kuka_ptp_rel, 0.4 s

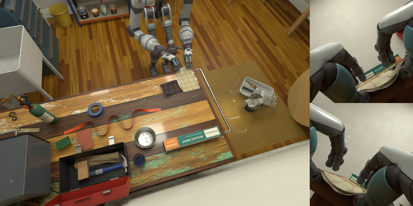R joints 12 11 -18 126 -24 -13 28, 600 -51 21, 80 22 -56, 54 14 83, 26, tips 21 35 153, 30 82 154, 6 82 155. L joints 11 9 -16 127 -12 -13 15, 598 48 20, 79 -23 -57, -55 14 -82, 25, tips 22 -35 153, 30 -81 155, 6 -81 154. Torso joints 388. Base. Camera 1421 -489 1192, -43 13 -90, 28 96 0

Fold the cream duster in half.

R: PTP_REL {A1 -0.61, A2 -0.11, A3 0.22, A4 0.00, A5 -0.14, A6 0.59, A7 -0.03}
R: GRIP(8.1)
R: SET_thumb({thumb_x 0.6, thumb_y 7.5, thumb_z -2.5})
R: SET_index({index_x 0.0, index_y -4.2, index_z -1.0})
R: SET_middle({middle_x 0.0, middle_y -3.4, middle_z -1.0})
L: PTP_REL {A1 -0.52, A2 0.02, A3 0.11, A4 0.09, A5 -0.06, A6 0.41, A7 -0.02}
L: GRIP(14.1)
L: SET_thumb({thumb_x -0.6, thumb_y -3.4, thumb_z -0.6})
L: SET_index({index_x 0.0, index_y 5.6, index_z -0.7})
L: SET_middle({middle_x 0.0, middle_y 5.2, middle_z -0.3})
